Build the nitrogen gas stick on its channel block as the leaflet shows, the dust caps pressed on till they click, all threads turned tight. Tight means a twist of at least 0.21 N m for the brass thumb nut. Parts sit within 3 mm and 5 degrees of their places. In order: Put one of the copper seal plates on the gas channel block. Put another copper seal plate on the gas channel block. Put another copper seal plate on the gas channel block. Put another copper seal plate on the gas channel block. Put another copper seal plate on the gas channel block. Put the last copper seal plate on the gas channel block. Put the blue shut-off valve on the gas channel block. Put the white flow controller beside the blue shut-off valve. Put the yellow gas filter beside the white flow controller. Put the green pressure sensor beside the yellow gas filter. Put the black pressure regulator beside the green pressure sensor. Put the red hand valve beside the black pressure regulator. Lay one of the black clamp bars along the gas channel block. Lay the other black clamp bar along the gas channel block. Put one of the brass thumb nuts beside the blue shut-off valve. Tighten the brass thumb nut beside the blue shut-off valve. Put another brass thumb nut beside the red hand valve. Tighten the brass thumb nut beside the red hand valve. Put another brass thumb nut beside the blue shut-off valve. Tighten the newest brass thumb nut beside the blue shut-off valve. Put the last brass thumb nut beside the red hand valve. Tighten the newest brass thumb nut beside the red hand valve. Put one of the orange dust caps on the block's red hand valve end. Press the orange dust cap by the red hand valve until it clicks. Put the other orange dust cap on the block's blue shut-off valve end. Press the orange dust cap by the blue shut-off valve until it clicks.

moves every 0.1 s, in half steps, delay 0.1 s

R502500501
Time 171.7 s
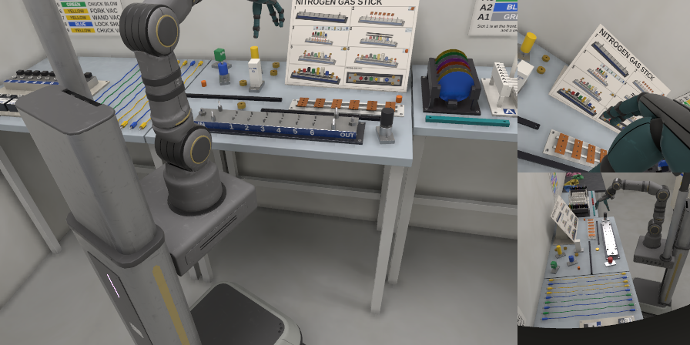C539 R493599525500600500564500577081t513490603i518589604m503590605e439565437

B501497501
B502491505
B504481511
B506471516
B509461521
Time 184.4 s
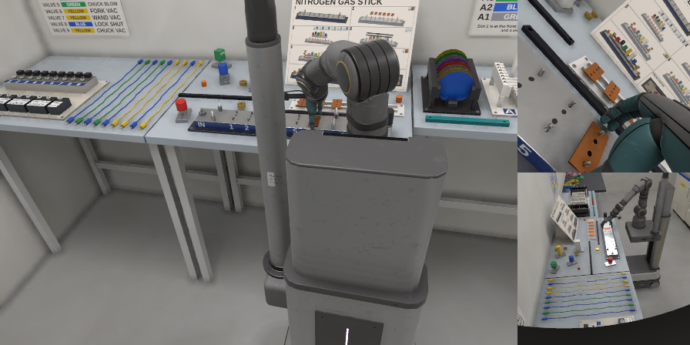C539 R523661504500600503528497596067t513499604i518579605m503578605e534581408

R524430511
R558418529
R596434547
R623466560
R636500566
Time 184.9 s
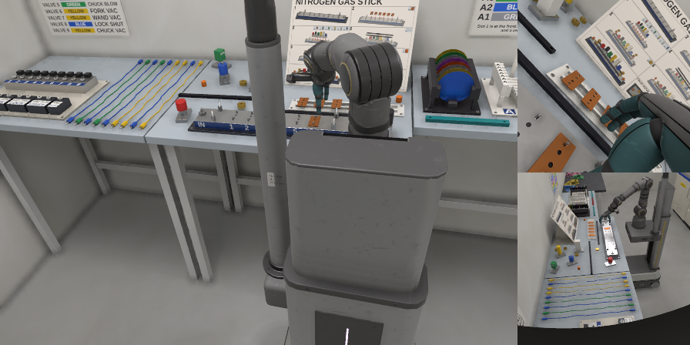C539 R530649508500600503528497596066t513500604i518579605m503578605e535581406

R642522568
R644534569
R642540568
R626548560
R596558544
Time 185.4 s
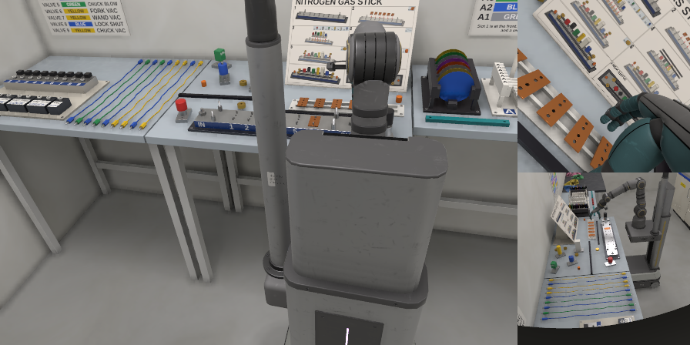C539 R558652522500600502528498596066t513500604i518579605m503579605e540582421

R559554527501500498500
R527538513
hold
hold
hold
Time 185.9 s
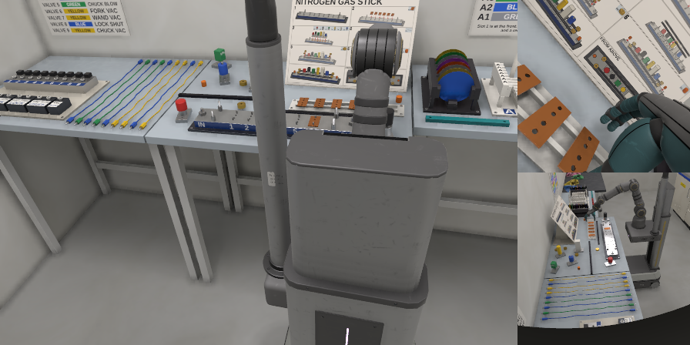C539 R571661528500600502528498596066t513500604i518579605m503579605e544584432

hold
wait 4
R499508497
R499518497
R499530497
R500536500
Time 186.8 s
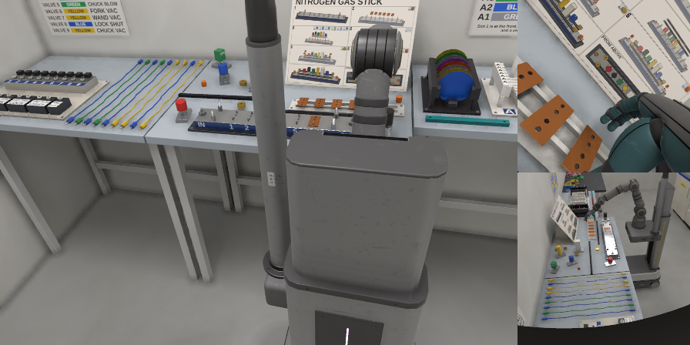C539 R571663528501600503528497596066t513500604i518579605m503579605e544585432

R502528501
hold
hold
hold
Rt500504500i500497500m500497500
Rt500506500i500494500m500495500
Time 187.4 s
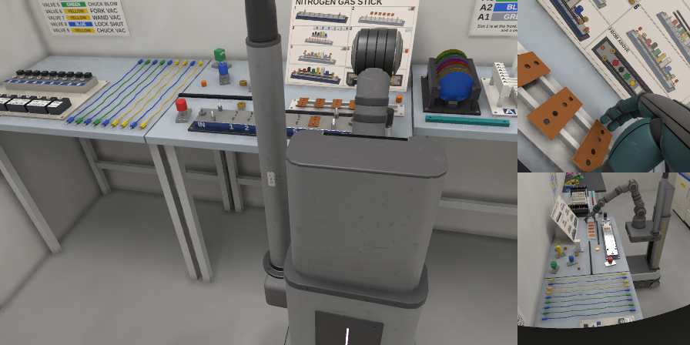C539 R571667528501600502528497596066t513500604i518579605m503578605e544585434

Rt500506500m500495500
Rt500506500i500494500m500495500
Rt500506500i500495500m500495500
Rt500501500i500499500m500495500
Rt500503500i500498500m500499500
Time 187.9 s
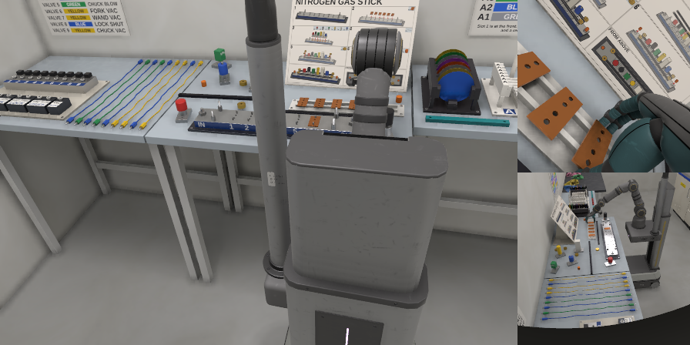C539 R571667528501600502528497596053t513506604i518572605m503572606e544585434

Rt500505500i500497500
R500494500t500506500
R497470498
R488440497
R460414488
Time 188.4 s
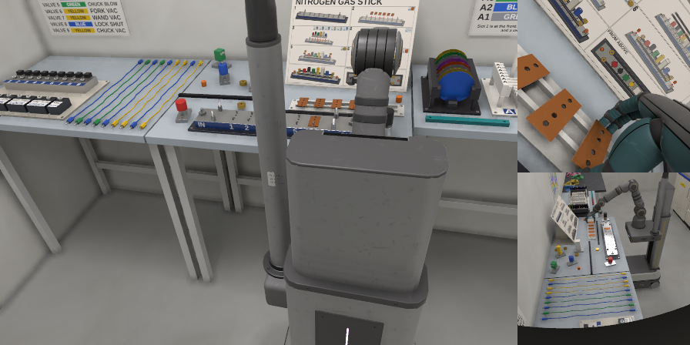C539 R570663527501600502528498596053t513506604i518572605m503572606e544585432

R427406476
R392422464
R368448456
R356474453
R352488452
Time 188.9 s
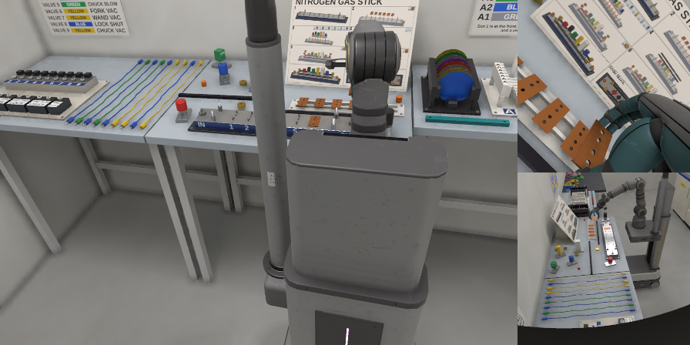C539 R552649521501600503528497596053t513506604i518572605m503572606e539582421

R352494452
R352498452
R356512453
R366532456
R401554468
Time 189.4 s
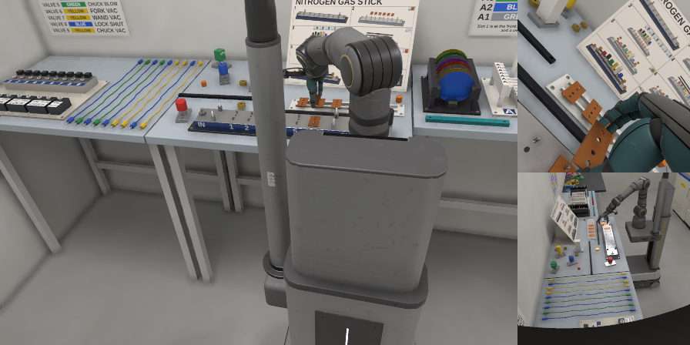C539 R521649511501600503528497596053t513506604i518572605m503572606e536581411

R441564480
R475550491
hold
hold
hold
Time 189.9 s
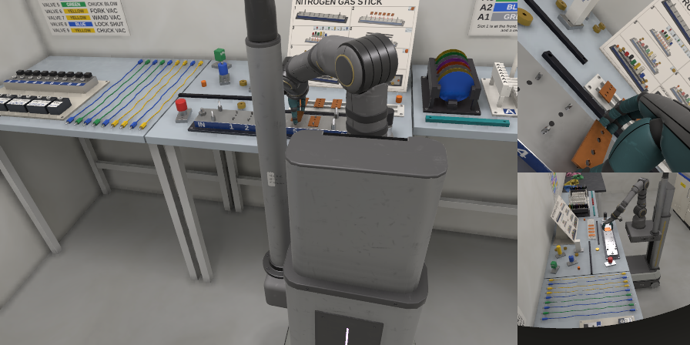C539 R511659508501600503528497596053t513506604i518572605m503572606e535581414

hold
hold
hold
R503500502
R505500503
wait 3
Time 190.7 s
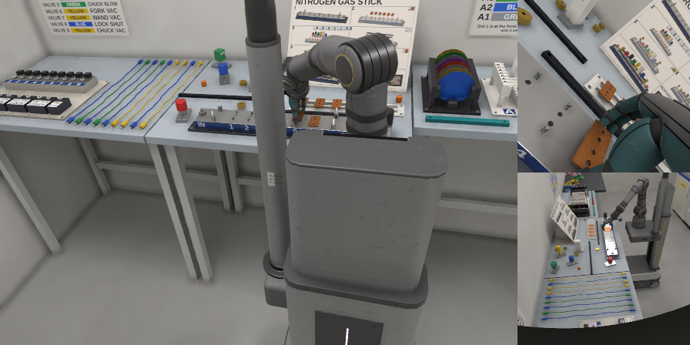C539 R511659508501600502528497596053t513506604i518572605m503572606e535581415

hold
R500500500
R500502500
R500506500500502500500
R500508500
R502508501
R503508499
hold
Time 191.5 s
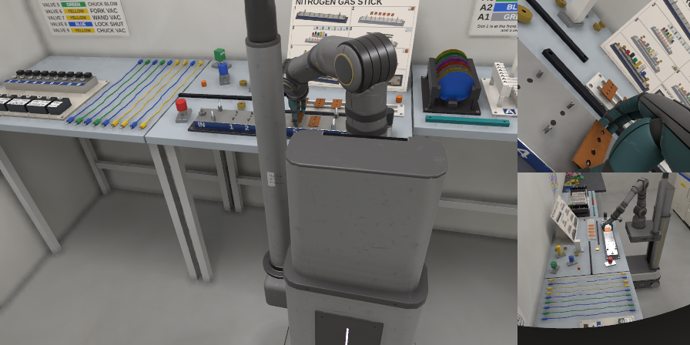C539 R511660508501600502529497596053t513506604i518572605m503572606e534581415

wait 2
R502502501t501504500
Rt500501500i500499500
Rt500499500i500501500m500501500
Rt500499500m500502500
Rt500498500i500502500m500503500
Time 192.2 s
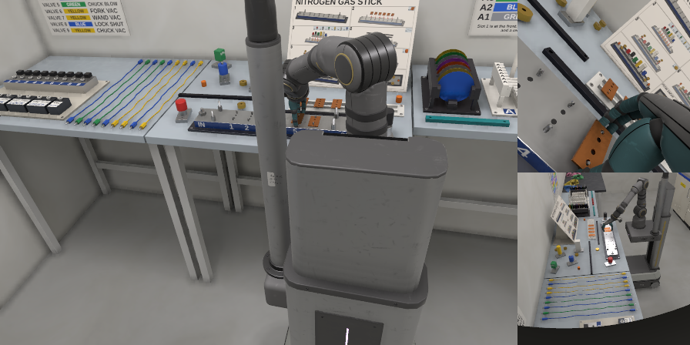C539 R511661508501600502529498596054t513506604i518573605m503573606e534581416

Rt500497500i500503500m500503500
Rt500493500i500506500m500505500
Rt500493500
Rt500493500
Rt500497500
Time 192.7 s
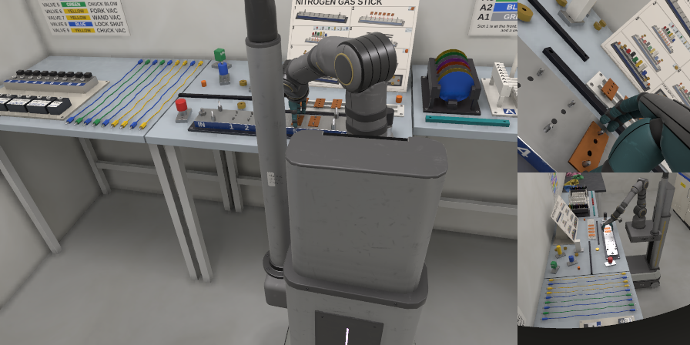C539 R511661508501600502529497596067t513499604i518579605m503578605e534581416

R502496501t500499500
R507474504t500501500
R518454509
R551450524t500502500
R585464542
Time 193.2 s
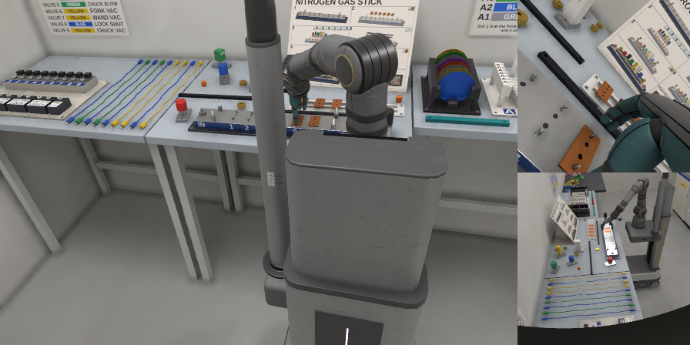C539 R513655509501600503529497596067t513499604i518579605m503579606e535581414

R615488557
R625504564
R630514565
R630516565
R630516565
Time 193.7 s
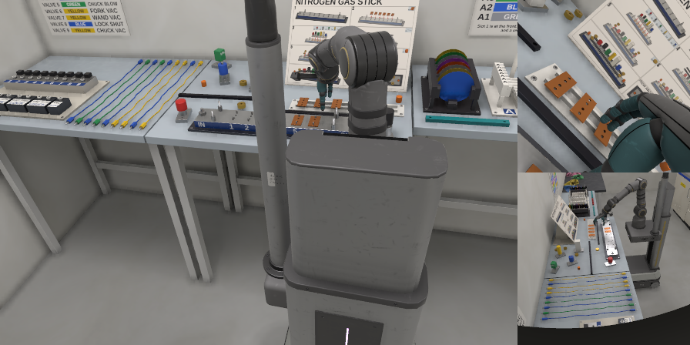C539 R535655520500600502529498596066t513500604i518579605m503579606e537581419

R627518562
R603524551
R574530537
R542524520
hold
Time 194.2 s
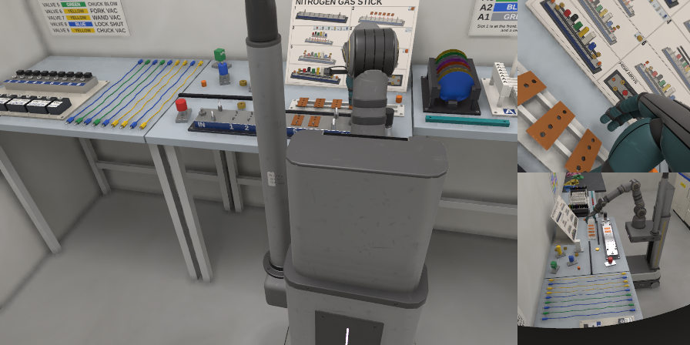C539 R556660531501600502529498596066t513500604i518579605m503579606e541584431

R506504502
hold
hold
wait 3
R498500499
hold
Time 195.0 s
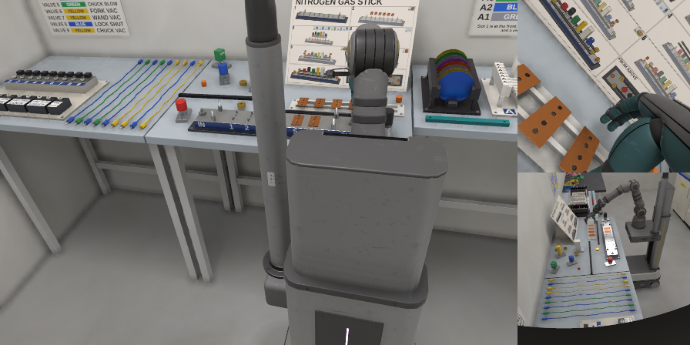C539 R558661532501600502529497596066t513500604i518579605m503579606e542585433

hold
hold
R500508500500498500500
R500518500
R500530500
R503534499
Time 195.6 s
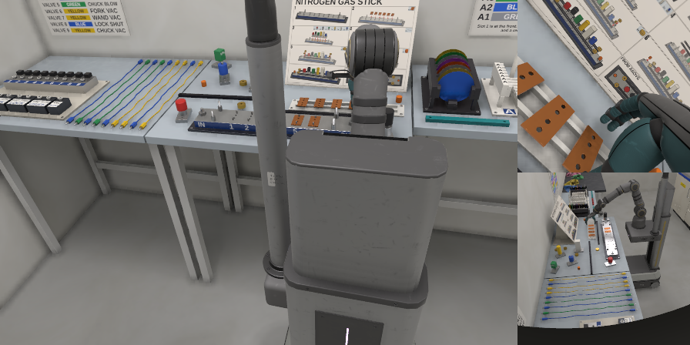C539 R557663532501600502528497596066t513500604i518579605m503579606e542585434

R503526499
R502514501
hold
R500502500
hold
hold
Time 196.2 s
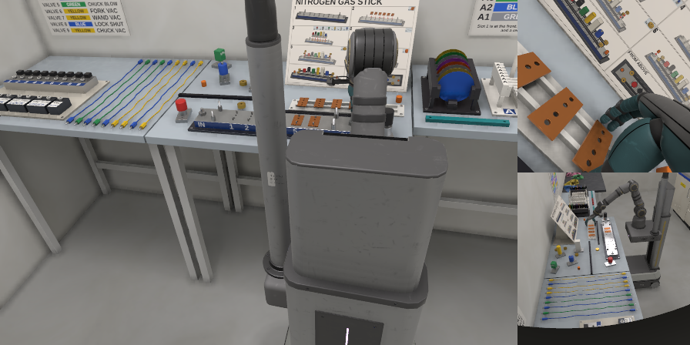C539 R557667532501600502528497596066t513500604i518579605m503579606e542585435

Rt500506500i500494500m500495500
hold
Rt500506500i500495500
Rt500506500i500495500m500495500
Rt500505500i500495500m500495500
Rt500500501i500499500m500495500
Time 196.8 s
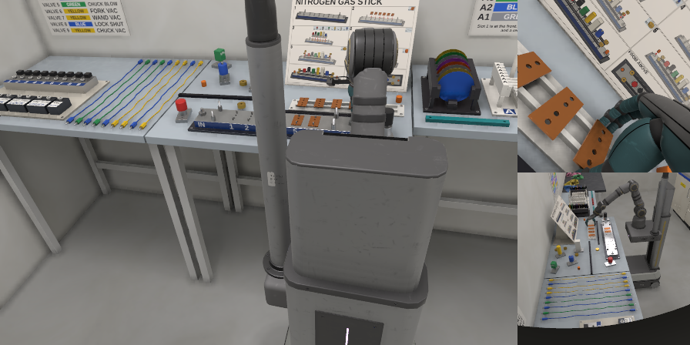C539 R557667532501600503528497596054t513506604i518573605m503573606e542585435

Rt500504500i500498500m500500499
Rt500506500
R496482499
R484454494m500499500
R453436483t500504500i500497500
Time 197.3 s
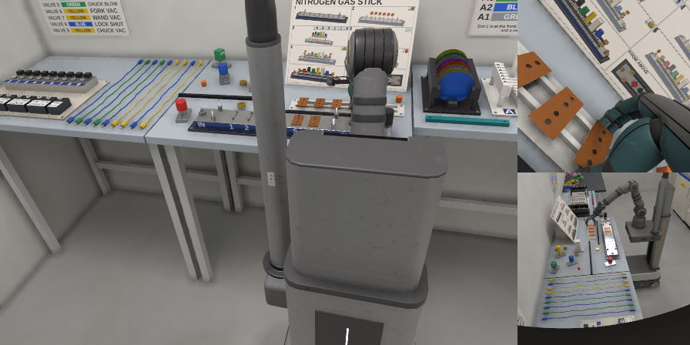C539 R557667531501600502528497596053t513507605i518572605m503573605e542585435

R410438469
R371454455
R348470450
R343478447
R343480447
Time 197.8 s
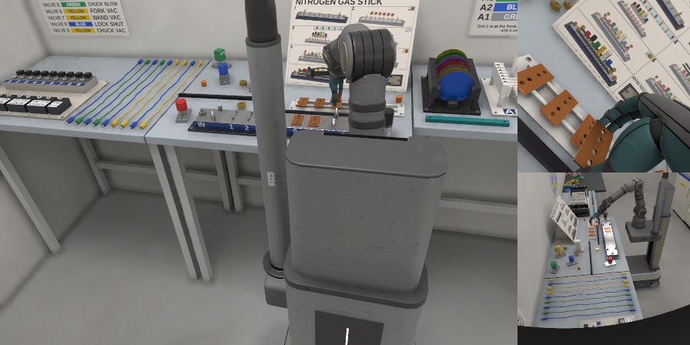C539 R539656525501600503528497596053t513507605i518572605m503573605e538582425

R343484447
R343488447
R363504453
R398530466
R439542479
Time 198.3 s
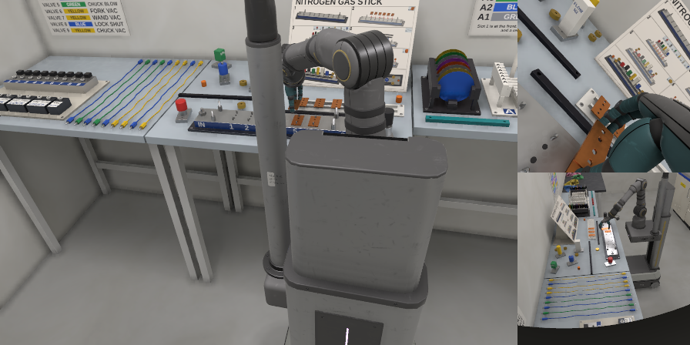C539 R506653514501600503528497596053t513507605i518572605m503573605e534582420

R472534491
hold
hold
hold
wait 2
R504500501
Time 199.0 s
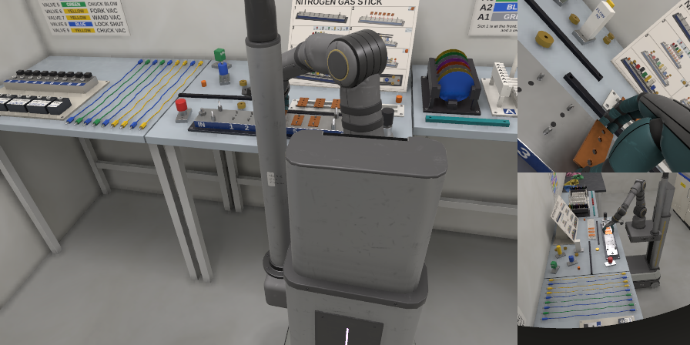C539 R498659511501600503528497596053t513507605i518572605m503573605e532582423

R506498502
hold
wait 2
R502500501
R500502500
R500506500
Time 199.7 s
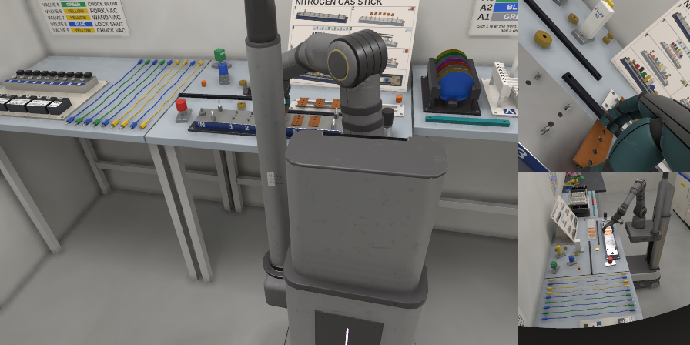C539 R499659511501600503528497596053t513507605i518572605m503573605e532582423

R500510500500502500500
R501512498
hold
hold
hold
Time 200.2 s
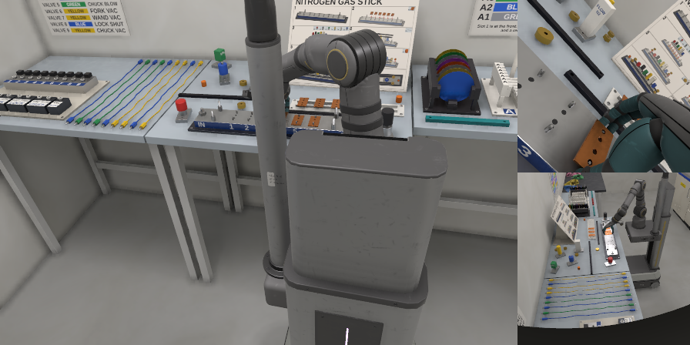C539 R499660511501600503529497596053t513507604i518572605m503573605e532582424

hold
Rt501502500i500498500m500499500
Rt500499500i500499500m500499500
Ri500501500m500501500
Rt500498500i500502500m500502500
Rt500498500i500503500m500503500
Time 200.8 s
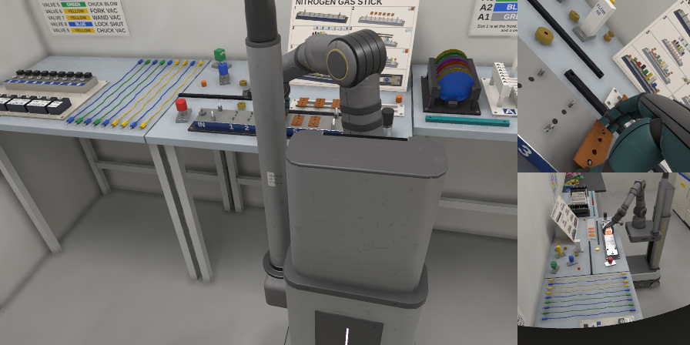C539 R499661511501600502529497596055t513506604i518574605m503574605e532582424

Rt500496500i500503500m500503500
Rt500493500i500504500m500504500
Rt500492500
R502500501
Rt500498500
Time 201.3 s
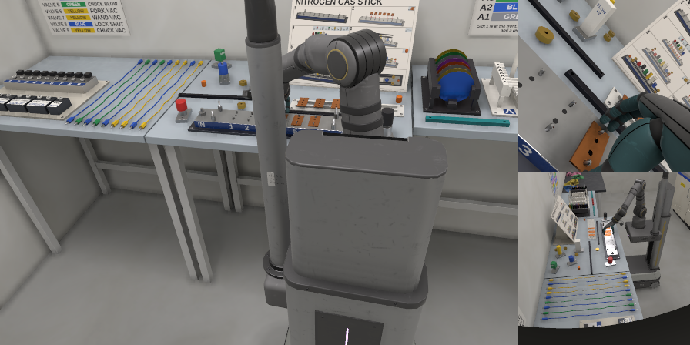C539 R499661511501600502529497596066t513500605i518578605m503578605e532582424

R508484506
R519456510t500501500
R550444526t500502500
R592458546
R626488567500498500500
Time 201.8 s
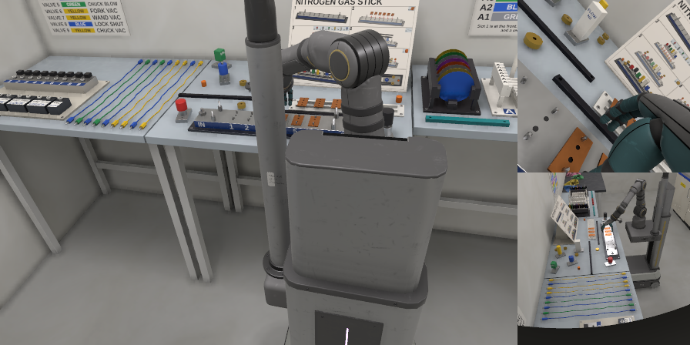C539 R503655513501600503529497596066t513500605i518578605m503579605e533582422

R647508578
R653516580
R654520578
R638524570
R613534558
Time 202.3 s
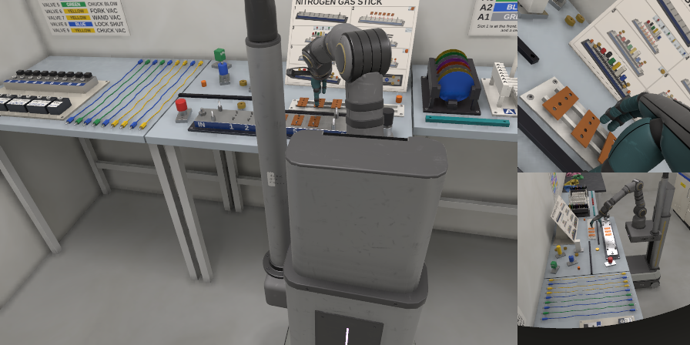C539 R532656529501600502528498596066t513500605i518578605m503579605e536583428

R576532538
R540522519
R516508508
hold
hold
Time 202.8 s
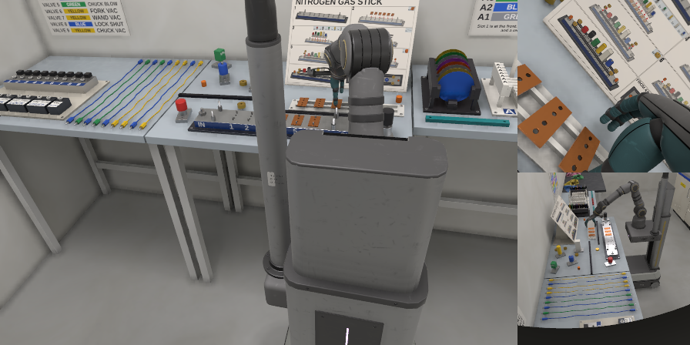C539 R545661536501600503528497596066t513500605i518578605m503579605e540586436

hold
hold
hold
R498500499
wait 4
R501508498
R501518498
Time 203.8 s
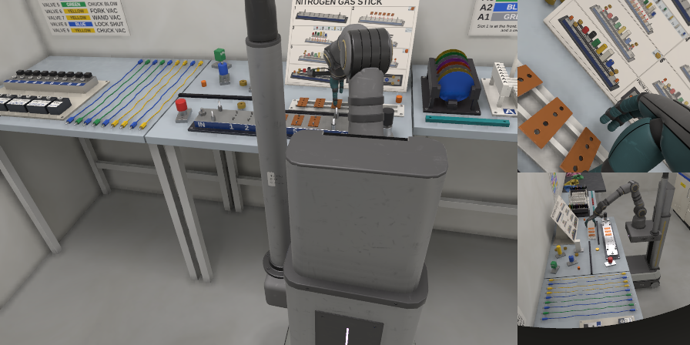C539 R544661536501600503528497596066t513500605i518578605m503579605e540586436

R501530498
R503534499
R503528499
hold
hold
